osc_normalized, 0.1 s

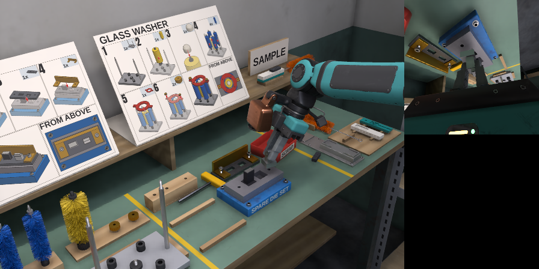R 690 -25 114, 16 44 -88, -95 32 -1, 16. Camera 19 713 749, 69 -53 -50, -62 -78 -4

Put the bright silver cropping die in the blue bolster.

[0.009, 0.032, -0.009, -0.001, -0.005, 0.137, 1.00]
